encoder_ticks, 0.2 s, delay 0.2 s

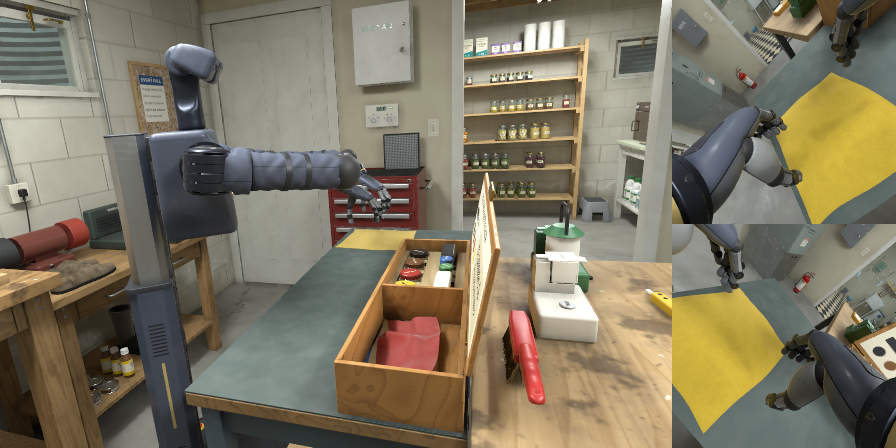R joints 84 -2 -92 81 -134 94 -80, 563 90 86, 2 -1 -100, 95 -30 2, 68, tips 15 5 125, 21 88 126, 4 89 125, -12 89 122, -27 91 108. L joints 77 44 -78 68 98 -55 -29, 672 245 80, 1 -1 -100, -68 73 -2, 69, tips 15 -4 125, 21 -88 126, 4 -89 126, -13 -89 122, -27 -91 109. Torso joints 714. Base. Camera 40 -1208 432, 30 92 -25, 94 -33 -7
2998,2029,1001,2969,526,3123,1134,68,15,5,125,21,88,126,4,89,125,-12,89,122,-27,91,108,2925,2546,1159,2825,3158,1426,1719,69,15,-4,125,21,-88,126,4,-89,126,-13,-89,122,-27,-91,109,714,0,0,2048

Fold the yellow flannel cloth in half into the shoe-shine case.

2970,1970,985,2828,514,3088,1144,68,15,5,125,21,89,126,4,89,125,-12,89,122,-27,91,108,2908,2445,1191,2625,3209,1386,1543,69,15,-5,125,21,-89,126,4,-89,126,-13,-89,122,-28,-91,109,714,0,0,2048
